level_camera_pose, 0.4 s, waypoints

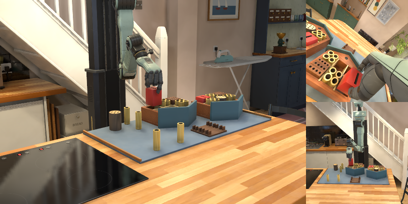R 1 388 1776, 1 100 0, 63 -1 -78, 34, tips 20 19 148, 20 92 150, 8 53 78, -13 51 69. Base. Camera 1494, 0 25 97, 100 0 0
R500597694501600500563499422034t500500500i500500500m500500500r500500500 B500500500

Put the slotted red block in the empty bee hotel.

R500602694501600499563499422019t500507499i501493499
